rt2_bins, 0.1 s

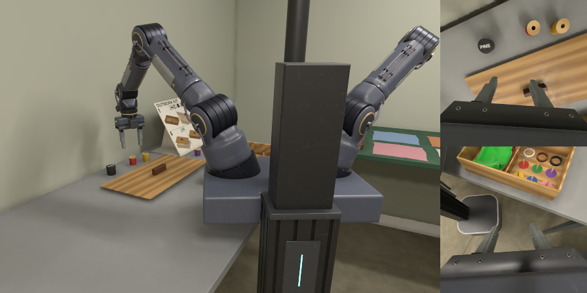R 427 -321 170, 0 59 -81, 100 0 0, 60. L 427 546 138, 0 -1 -100, 60 -80 1, 62. Base. Camera -803 212 510, 95 -3 -30, -3 -100 1

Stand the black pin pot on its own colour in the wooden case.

0 128 128 128 128 128 128 115 128 142 121 129 129 136 110 128 128 128
